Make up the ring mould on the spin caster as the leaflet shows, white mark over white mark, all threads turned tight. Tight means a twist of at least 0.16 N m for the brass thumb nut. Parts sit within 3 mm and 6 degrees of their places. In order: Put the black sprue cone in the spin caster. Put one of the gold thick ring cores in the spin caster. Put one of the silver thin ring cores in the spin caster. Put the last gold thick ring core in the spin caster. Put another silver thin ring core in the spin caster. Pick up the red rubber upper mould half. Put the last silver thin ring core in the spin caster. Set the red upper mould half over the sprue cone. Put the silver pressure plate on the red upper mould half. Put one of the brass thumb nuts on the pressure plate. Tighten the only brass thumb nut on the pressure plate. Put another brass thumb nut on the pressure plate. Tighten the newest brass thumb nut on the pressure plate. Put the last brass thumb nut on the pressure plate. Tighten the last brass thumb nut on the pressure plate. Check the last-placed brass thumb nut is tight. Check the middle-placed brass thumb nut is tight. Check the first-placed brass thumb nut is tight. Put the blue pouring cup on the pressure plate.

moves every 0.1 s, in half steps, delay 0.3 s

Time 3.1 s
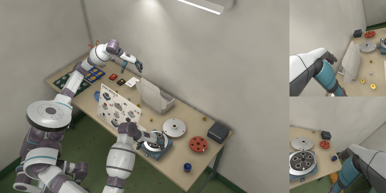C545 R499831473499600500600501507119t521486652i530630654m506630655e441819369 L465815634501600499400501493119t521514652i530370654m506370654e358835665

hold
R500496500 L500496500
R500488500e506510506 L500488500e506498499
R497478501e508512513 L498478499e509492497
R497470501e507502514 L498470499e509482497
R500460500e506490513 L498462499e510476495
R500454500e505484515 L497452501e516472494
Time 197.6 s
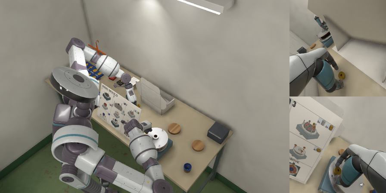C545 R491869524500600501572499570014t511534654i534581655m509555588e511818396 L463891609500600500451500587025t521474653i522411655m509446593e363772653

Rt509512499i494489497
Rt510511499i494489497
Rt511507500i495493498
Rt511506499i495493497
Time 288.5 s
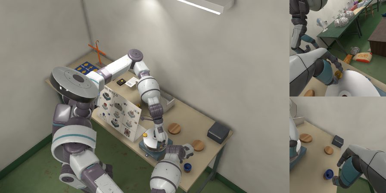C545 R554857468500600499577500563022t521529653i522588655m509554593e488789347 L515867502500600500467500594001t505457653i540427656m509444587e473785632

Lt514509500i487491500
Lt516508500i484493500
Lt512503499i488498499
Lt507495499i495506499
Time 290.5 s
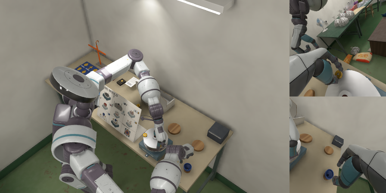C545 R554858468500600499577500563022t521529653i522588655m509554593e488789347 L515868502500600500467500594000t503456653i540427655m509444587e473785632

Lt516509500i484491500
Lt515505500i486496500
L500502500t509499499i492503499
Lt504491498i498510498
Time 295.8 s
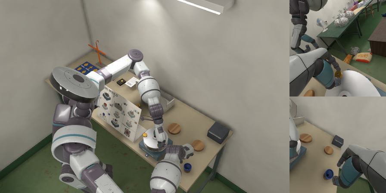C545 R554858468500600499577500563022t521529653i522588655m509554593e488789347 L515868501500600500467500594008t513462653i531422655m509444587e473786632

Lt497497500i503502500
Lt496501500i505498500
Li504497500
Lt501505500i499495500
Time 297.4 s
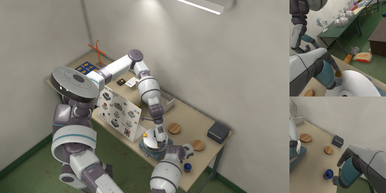C545 R554857468500600499577500563022t521529653i522588655m509554593e488789347 L515868501500600500467500594010t520463653i524421656m509444587e473785632

Lt498483497i504515496
Lt499483497i502516496
Lt501483498
Lt497496500i503503500
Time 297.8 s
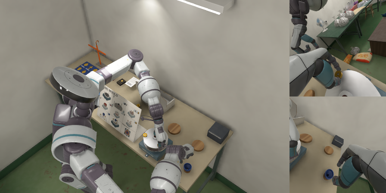C545 R554858468500600499577500563022t521529653i522588655m509554593e488789347 L515868502500600500467500594007t512461653i533423655m509444587e473786632

Lt496499500i504500500
Lt496501500i505499500
Lt499503500i501497500
Lt506507500i494493500
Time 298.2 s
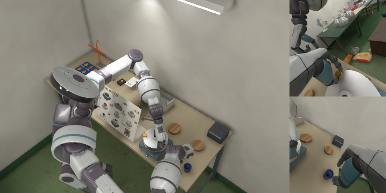C545 R554858468500600499577500563022t521529653i522588655m509554593e488789347 L515868502500600500467500594001t505457653i539426655m509444587e473786632

Lt513509500i487491500
Lt516508500i484492500
Lt513503500i489498500
Lt507495499i495506499
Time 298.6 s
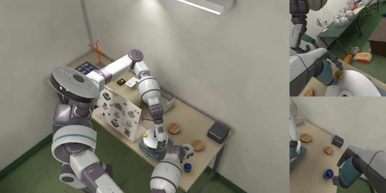C545 R554858468500600499577500563022t521529653i522588655m509554593e488789347 L515868502500600500467500594008t507461653i537421655m509444587e473786632

Lt503488498i499513498
Lt502486497i501514497
Lt498487497i502513497
Li503513497
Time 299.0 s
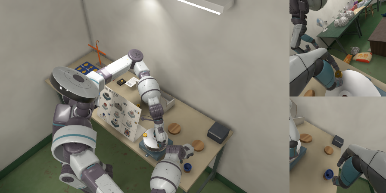C545 R554858468500600499577500563022t521529653i522588655m509554593e488789347 L515868502500600500467500594012t522464653i524419655m509444587e473786632

Lt497486497i505514497
Lt496485497i505514496
Lt495484497i505515496
Lt496483497i504515496
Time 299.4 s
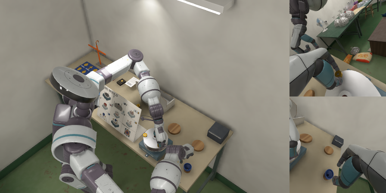C545 R554858468500600499577500563022t521529653i522588655m509554593e488789347 L515868501500600500467500594010t519463653i526421656m509444587e473786632

Lt498482497i503516496
Lt500482498i501516496
Li500516496
Lt497498500i504502500
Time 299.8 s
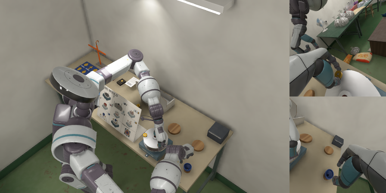C545 R554858468500600499577500563022t521529653i522588655m509554593e488789347 L515868502500600500467500594006t511460653i534423656m509444587e473786632

Lt496501500i505499500
Lt497502500i503497500
Lt502506500i497494500
Lt511509500i490492500
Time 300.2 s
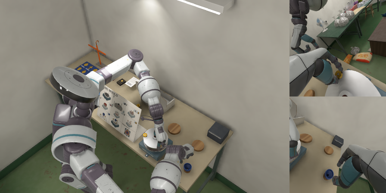C545 R554858468500600499577500563022t521529653i522588655m509554593e488789347 L515868502500600500467500594001t504457653i541426656m509444587e473786632

Lt516509500i484492500
Lt515505499i487496499
Lt508498499i492502499
Lt504491498i498510498
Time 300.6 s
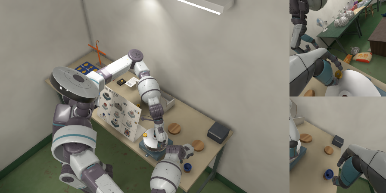C545 R554858468500600499577500563022t521529653i522588655m509554593e488789347 L515868502500600500467500594014t514465654i531418656m509444587e473786632

Lt502486498i500514498
Lt499487497i502514497
Lt498487497
L500502500t497486497i504514497
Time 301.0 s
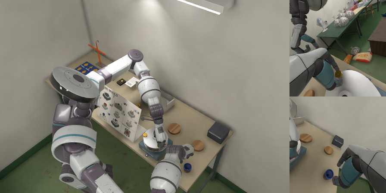C545 R554858468500600499577500563022t521529653i522588655m509554593e488789347 L515868502500600500467500594012t521464653i523419655m509444587e473786632

Lt497486497i505514497
Lt496484497i506515496
Lt496483497i505515496
Lt498482497i504516496
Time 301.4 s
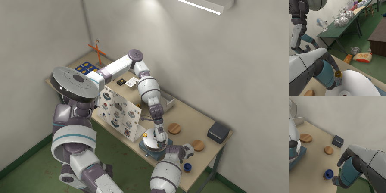C545 R554857468500600499577500563022t521529653i522588655m509554593e488789347 L515868501500600500467500594011t519463653i525420656m509444587e473786632

Lt500482497i502516496
Lt502483498i500516496
Lt497496500i503503500
Lt496499500i504500500
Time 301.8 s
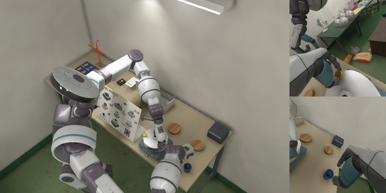C545 R554858468500600499577500563022t521529653i522588655m509554593e488789347 L515868502500600500467500594005t509459653i535424656m509444587e473786632

Lt496501500i504498500
Lt500504500i500496500
Lt508508500i493492500
Lt515509500i486491500
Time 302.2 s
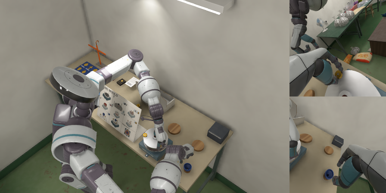C545 R554858468500600499577500563022t521529653i522588655m509554593e488789347 L515868502500600500467500594001t503457653i541426656m509444587e473786632

Lt516507500i484493500
Lt511502499i490500499
Lt506494498i496508498
Lt503487497i500513497
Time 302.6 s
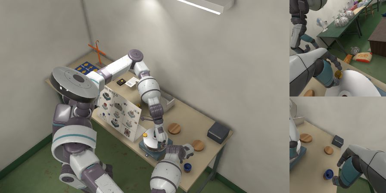C545 R554857468500600499577500563022t521529653i522588655m509554593e488789347 L515868501500600500467500594015t517466653i528416656m509444587e473786632

Lt502486497i501514497
Lt498487497i502513497
Lt498487497i504513497
Lt497486497i505514497
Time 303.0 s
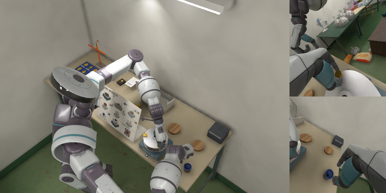C545 R554858468500600499577500563022t521529653i522588655m509554593e488789347 L515868501500600500467500594011t522464653i523420655m509444587e473786632

Lt496485498i506514497
Lt496484497i505515496
Lt496482497i504516496
Lt498482497i502516496
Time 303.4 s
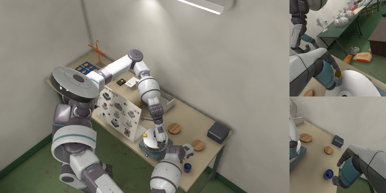C545 R554857468500600499577500563022t521529653i522588655m509554593e488789347 L515868501500600500467500594011t518463653i527421655m509444587e473786632

Lt501482498i501516496
Lt503483498i499515496
Lt497497500i504501500
Lt496500500i504498500
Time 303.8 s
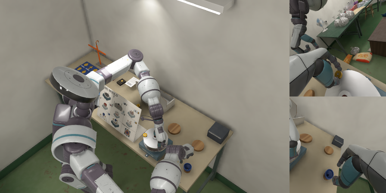C545 R554858468500600499577500563022t521529653i522588655m509554593e488789347 L515868502500600500467500594004t508459653i536425656m509444587e473786632

Lt498502500i502497500
Lt504506500i496494500
Lt512509500i489491500
Lt516509500i484492500
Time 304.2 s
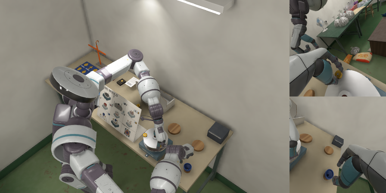C545 R554858468500600499577500563022t521529653i522588655m509554593e488789347 L515868502500600500467500594002t503458653i541426655m509444587e473786632

Lt513504499i487497499
Lt508497499i494504499
Lt504489498i499511498
Lt502485497i501514498
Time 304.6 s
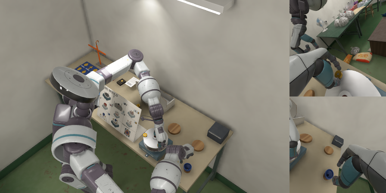C545 R554857468500600499577500563022t521529653i522588655m509554593e488789347 L515868501500600500467500594016t517466654i527416655m509444587e473786632

Lt499486497i502514497
Lt498486497i503514497
Lt497486497i504514497
Lt497485497i505515496
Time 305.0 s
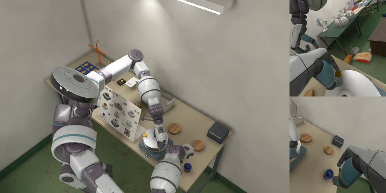C545 R554858468500600499577500563022t521529653i522588655m509554593e488789347 L515868501500600500467500594012t521464653i523419655m509444587e473786632

Lt496483497i505516496
Lt495482497i505516496
Lt495481497i503516496
Lt496481497i502516496
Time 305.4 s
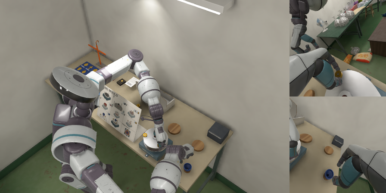C545 R554858468500600499577500563022t521529653i522588655m509554593e488789347 L515868501500600500466500594011t518464654i529420656m509444587e473786632

Lt497481496
Lt500486497i500510497
Lt498494499i501504499
Lt494498499i504499500
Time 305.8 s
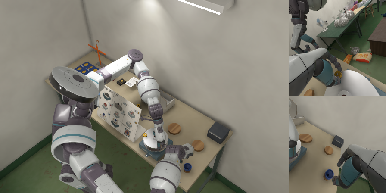C545 R553857468500600499577500563022t521529653i522588655m509554593e488789347 L515868502500600500466500594004t510460654i537426655m509444587e473786632

Lt494500499i503497500
Lt501505499i498494500
Lt509509500i490491500
Lt516509500i485492500
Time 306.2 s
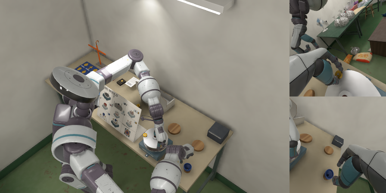C545 R554858468500600499577500563022t521529653i522588655m509554593e488789347 L515868501500600500466500594002t505458654i541427655m509444587e473786632

Lt501500500i499500500
Lt499499500i500501500m500500502
Lt506502500i494498500m499501506
hold
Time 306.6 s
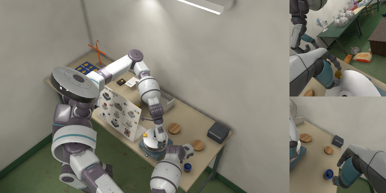C545 R554858468500600499577500563022t521529653i522588655m509554593e488789347 L515868501500600500467500594015t516466653i529417655m509444587e473786632

hold
Li497499500m500500501
Lt501502500
Lt500504500i498497499
